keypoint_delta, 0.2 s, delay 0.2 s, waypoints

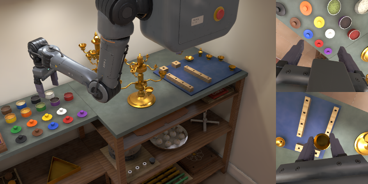R 200 699 1434, 22 97 -13, -43 -3 -90, 40. L -435 728 1134, 0 100 0, 36 0 93, 94. Base. Camera 898, -2 56 83, 100 3 0

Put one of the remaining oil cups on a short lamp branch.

R408458453498499496511501513 L500500500500500500499500500 B500500500
